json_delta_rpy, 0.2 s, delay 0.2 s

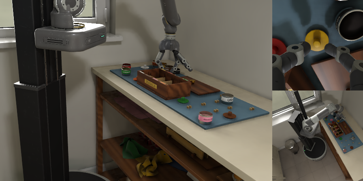R 376 504 58, 0 0 -100, 91 41 0, 25, tips 0 -25 176, 30 122 160, 0 23 178, -30 123 159. Base. Camera 737 -1137 516, -30 90 -33, 94 33 4

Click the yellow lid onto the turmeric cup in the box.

{"arm": {"position": {"x": -0.8, "y": -0.7, "z": -11.6}, "grip": 0.10, "thumb": {"thumb_x": 0.0, "thumb_y": 1.4, "thumb_z": 0.1}, "middle": {"middle_x": 0.0, "middle_y": -1.4, "middle_z": 0.1}}}
